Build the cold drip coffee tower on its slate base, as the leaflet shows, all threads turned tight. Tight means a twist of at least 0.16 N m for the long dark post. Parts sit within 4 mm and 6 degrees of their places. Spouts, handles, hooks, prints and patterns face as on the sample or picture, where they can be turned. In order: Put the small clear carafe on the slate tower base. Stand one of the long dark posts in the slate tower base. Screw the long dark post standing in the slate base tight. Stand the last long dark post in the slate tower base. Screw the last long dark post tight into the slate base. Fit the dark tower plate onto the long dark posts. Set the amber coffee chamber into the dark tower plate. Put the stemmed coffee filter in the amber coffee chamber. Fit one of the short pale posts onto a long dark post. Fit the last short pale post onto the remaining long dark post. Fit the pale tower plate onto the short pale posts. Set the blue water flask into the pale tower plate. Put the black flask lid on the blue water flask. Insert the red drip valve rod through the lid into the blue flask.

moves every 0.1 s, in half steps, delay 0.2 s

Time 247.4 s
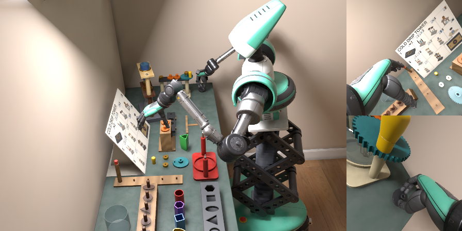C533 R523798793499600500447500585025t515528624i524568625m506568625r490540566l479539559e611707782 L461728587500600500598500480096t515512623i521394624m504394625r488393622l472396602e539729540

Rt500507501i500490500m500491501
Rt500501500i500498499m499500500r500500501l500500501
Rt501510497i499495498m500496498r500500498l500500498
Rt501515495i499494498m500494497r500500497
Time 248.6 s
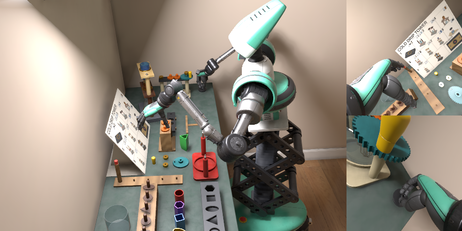C533 R523798793499600500447500585010t516535623i523559624m506561625r490540559l479540553e611707782 L461728587500600500598500480096t515512623i521394624m504394625r488393622l472396602e539729540

R499456498500510500500
R500430494500520500500t499509497i500496499m500494498r500501499l500501499
R500412487500530500500
R497402478500534500500r499501499l500501499
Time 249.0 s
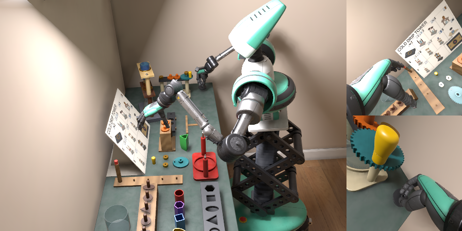C533 R523790793499600500454500589010t516536624i523559624m506561625r490541557l478541552e613705781 L461728587500600500598500480096t515512623i521394624m504394625r488393622l472396602e539729540

R496398472499534498500t500511496i499496499m500493497r499501499
R492398467499528498500t500513496i499495499m500492497
R489400464499520498500i499495498m500491496r500502499
R481400464t500513495i499494498
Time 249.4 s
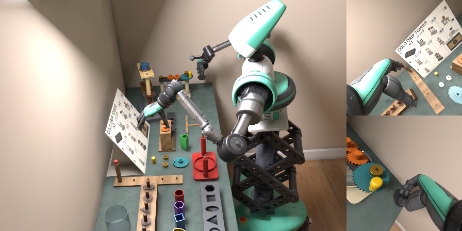C533 R523768787499600500476500597009t515536623i523558625m506562625r490542556l478542551e612705782 L461728587500600500598500480096t515512623i521394624m504394625r488393622l472396602e539729540

R473400466500500500500t501514495
R463404467500490500500
R455408468499480498500
R447412470499472498500
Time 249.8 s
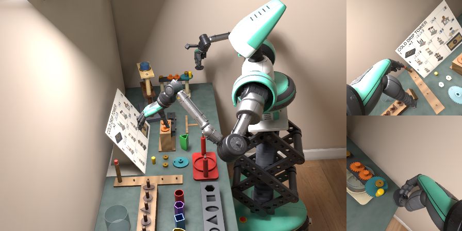C533 R517747780499600500477499597008t515536623i523558624m506561625r490543556l478542551e604707783 L461728587500600500598500480096t515512623i521394624m504394625r488393622l472396602e539729540

R439418471500466500500e434504503
R432426469500464500500
R427432468500464500500
R424440465500464500500
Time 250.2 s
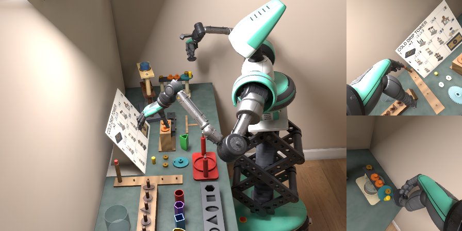C533 R504729773500600500455500589008t515536623i523558624m506561625r490543556l478542551e590709784 L461728587500600500598500480096t515512623i521394624m504394625r488393622l472396602e539729540

R419446462499464502500
R416452457499466502500
R415458453501468502500
R413464449501470502500
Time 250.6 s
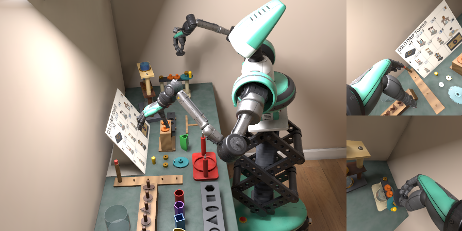C533 R489718766500600499435501576008t515536623i523558624m506561625r490543556l478542551e576709782 L460728587500600500598500480096t515512623i521394624m504394625r488393622l472396602e539729540

R413468447501474502500
R412474445501478502500
R413480441501480502500e428478451
R414484438501484502500e433478445
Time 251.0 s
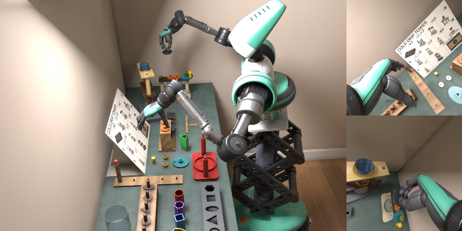C533 R471711755501600500421501561008t515536623i523558624m506561625r490543556l478542551e558706774 L461728587500600500598500480096t515512623i521394624m504394625r488393622l472396602e539729540

R416488438501486502500e433478439
R417496435501490502500e441480437
R422502438501494502500
R441506451
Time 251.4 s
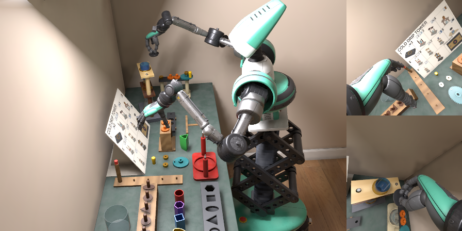C533 R450708740501600500413501550008t515536623i523558624m506561625r490543556l478542551e539700758 L461728587500600500598500480096t515512623i521394624m504394625r488393622l472396602e539729540

R462510466
R483508484
R494502495t500508498i499497499m500493498
hold
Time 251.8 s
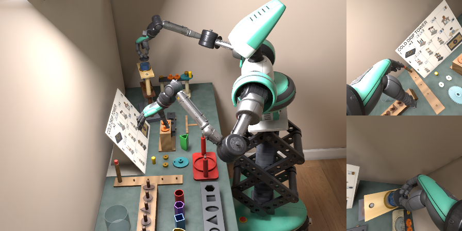C533 R441709732501600500413500549008t515536623i523558624m506561625r490543556l478542551e533699749 L460728586500600500598500480096t515512623i521394624m504394625r488393622l472396602e539729540

hold
Rt500510497
hold
hold
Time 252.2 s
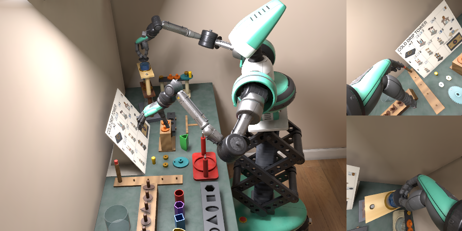C533 R440709732500600500413500549009t515535624i523558624m507561625r490543556l478542551e533699749 L460728586500600500598500480096t515512623i521394624m504394625r488393622l472396602e539729540

R502502501498500501500
R502506501496500501500
R501510502496500501500
R500510500496500501500
R502510499496500501500
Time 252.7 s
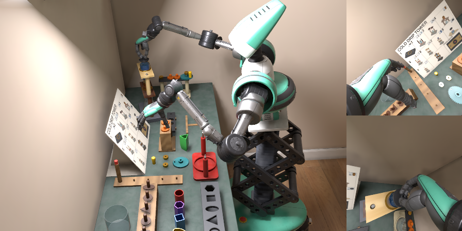C533 R441710732500600499413500549009t515535624i523558624m507561625r490543556l478542551e533700750 L461728587500600500598500480096t515512623i521394624m504394625r488393622l472396602e539729540

R502512499496500501500
R500512500496500501500
R500510500
R500510500
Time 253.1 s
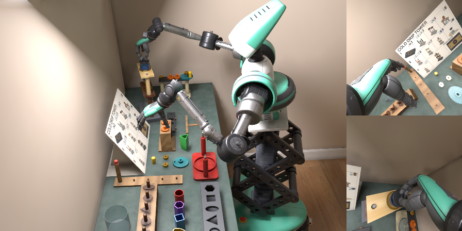C533 R441713732499600496413501549009t515535624i523558624m507561625r490543556l478542551e534702752 L461728587500600500598500480096t515512623i521394624m504394625r488393622l472396602e539729540

R500510500
R500510500
R502510499
R502512499t501511497m499493497
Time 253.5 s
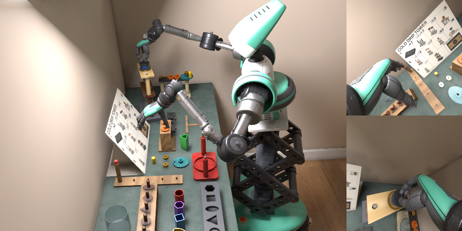C533 R441715732498600495413501549009t515535624i523558624m507561625r490543556l478542551e534703752 L460728587500600500598500480096t515512623i521394624m504394625r488393622l472396602e539729540

R500500500t502512496i499496499m499492497
Rt502513496
Rt501514495i499495498m500491496
Ri499494498
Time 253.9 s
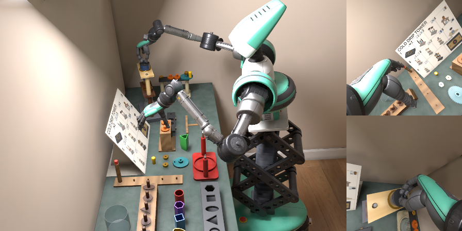C533 R441715732498600495413501549009t516536624i523558625m506561625r490543556l478542551e534704752 L461728587500600500598500480096t515512623i521394624m504394625r488393622l472396602e539729540

hold
hold
Rt499510497i500496499m499492497
R500502500
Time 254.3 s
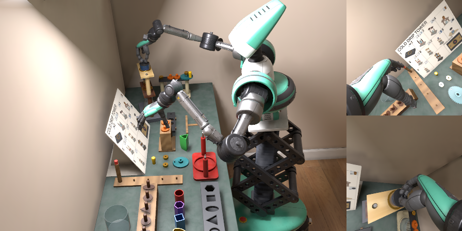C533 R441715732499600495413501549008t516536624i523557624m506561625r490543556l478542551e534704752 L461728587500600500598500480096t515512623i521394624m504394625r488393622l472396602e539729540

R500508500m500493497
R501510502i499497499
R501510502
R500510500t500512496i499497499m500492497
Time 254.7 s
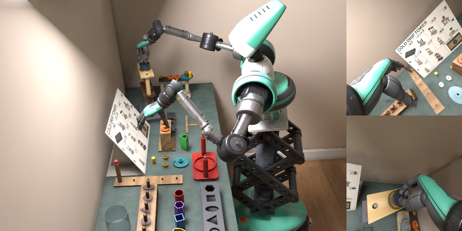C533 R441716732498600495413501549008t515535624i524557624m506561625r490543556l478542551e534704753 L461728586500600500598500480096t515512623i521394624m504394625r488393622l472396602e539729540

R500510500t500514495i499496498
Rt500516494i499495498m499491496
hold
Rt500515495
Lr500502501
Li501500500m501500500r500525500l501510505
Li502500500m502500500r501555484l504540505
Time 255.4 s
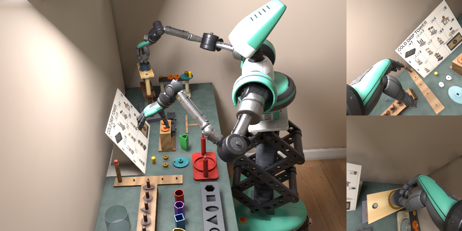C533 R441716732498600495413500549007t515536624i524556624m506561625r490543556l478542551e534704753 L461728586500600500598500480096t515512623i521394624m504394625r488393622l472396602e539729540

Li502500500r502559458l507562483
Lr502537446l506551456
Lr501512463l503523457
Ll500501476
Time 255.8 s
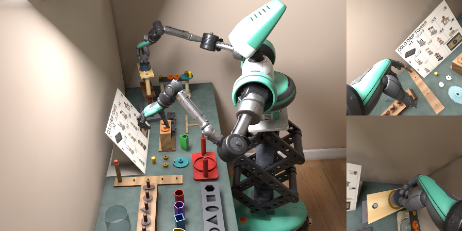C533 R441717732498600495413500549007t515536624i524556624m505561625r490543556l478542551e534704753 L461728586500600500598500480096t515512623i523394624m506394625r489456592l477451597e539729540

Lr500499497l500499492
R500508500499500498500 Lr500500499l500499497
R500504500
R500500500t500510497i499497499m500493498 Ll501500498
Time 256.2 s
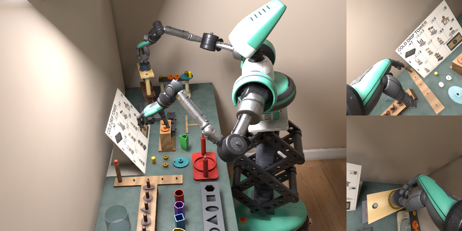C533 R441717732498600495413500549007t515536624i524556624m505561625r490543556l478542551e534704753 L461728586500600500598500480096t515512623i523394624m506394625r490460567l478461562e539729540

Rt500503499i500499499m500498499
Rt500499500i500501500m500501500
Rt500499500i500501500m500501500
Rt500499500i500502500m500502500
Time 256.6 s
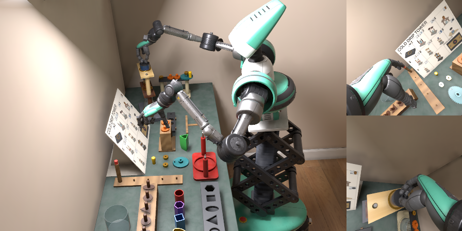C533 R441716732499600495413501549010t515534624i524557624m505562625r490543556l478542551e534704753 L461728587500600500598500480096t515512623i523394624m506394625r490460566l479461560e539729540

Rt500498500i500503500m500502500
Rt500492500i500508501m500506500r500499502l500499501
Rt500492500i500509501m500507500r500498504l501498503
Rm501504500r500496505l501498506
Rt500497500r500499506l500500504
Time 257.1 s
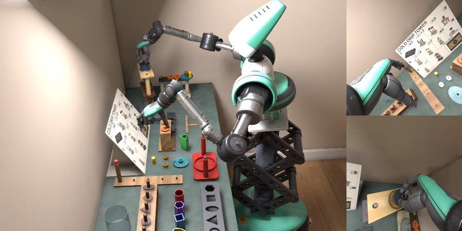C533 R441717732499600495413501549020t515530624i524563625m505566625r490543557l478541551e534704753 L460728587500600500598500480096t515512623i523394624m506394625r490460566l479461560e539729540

R500496500i500502500r500500504l500499502 L498500499
R502482501r500501503l500500502 L482504497
R510468499500498500500r500500502 L462512493t500497501i500506501m500503500
R533460498502492499500r500500502 L440524487t500491501i500512501m500509500
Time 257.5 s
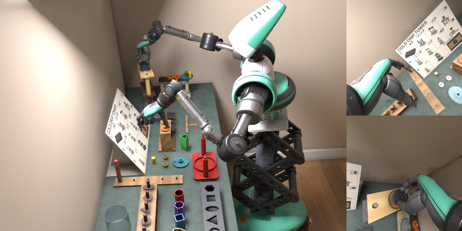C533 R441716732499600495413501549028t515525624i524568625m506569625r490541563l478540556e534704753 L460728586500600500598500480096t515512623i523394624m506394625r490460566l479461560e539729540

R558460499504484499500l501500501 L422536484t500488501i501514501m500512500
R582470500504480499500r500500501 L415542482500498500500t500489500i501512500m500512500
R597484502504480499500l500500501e554508561 L415546482498496501500t500489500i500511500m500512500
R605490501501482498500l500499501 L415548482499494502500t500487500i500511500m500512500
